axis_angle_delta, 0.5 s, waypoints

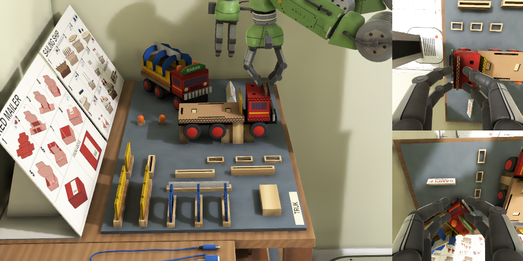R 526 -218 184, 8 0 -100, 0 100 0, 28, tips 18 -22 147, 18 22 147, -18 22 147, -18 -22 147. L 428 -3 182, -3 0 -100, 100 1 -3, 18, tips 18 17 147, 18 -17 147, -18 -17 147, -18 17 147. Base. Camera 577 1554 833, 2 -89 -46, -100 -1 -3

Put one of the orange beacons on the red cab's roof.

right position: 0.0 0.0 0.0; gripper: 2.8; thumb: 0.0 0.0 0.0; index: 0.0 0.0 0.0; middle: 0.0 0.0 0.0; ring: 0.0 0.0 0.0
left position: 0.0 0.0 1.4; gripper: 1.8; thumb: 0.0 -0.1 0.0; index: 0.0 0.0 0.0; middle: 0.0 0.0 0.0; ring: 0.0 0.0 0.0
base: 0.0 0.0 0.0
